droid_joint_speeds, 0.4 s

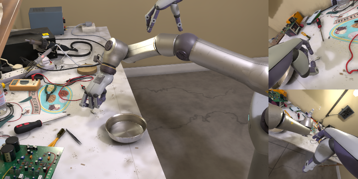R joints -37 25 99 -39 36 35, 522 0 299, 0 0 -100, 91 40 0, 106, tips 16 -12 136, 28 115 137, 5 116 138, -18 116 134. L joints -8 73 50 -61 71 114, 712 261 23, 1 -1 -100, -21 -98 1, 6, tips 18 -32 112, 25 -72 113, 5 -36 97, -11 -30 87. Camera 163 1211 730, 32 -81 -50, -93 -38 1

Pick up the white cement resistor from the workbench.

[0.00, 0.00, 0.00, 0.00, 0.00, 0.00, 0.00, 0.000, 0.000, 0.000, 0.000, 0.000, 0.000, 0.000, 0.000, 0.000, 0.000, 0.000, 0.000, 0.00, 0.03, -0.06, 0.01, 0.04, -0.01, 0.90, -0.001, 0.007, 0.001, 0.000, -0.001, 0.003, 0.000, -0.003, 0.005, 0.000, 0.000, 0.005]
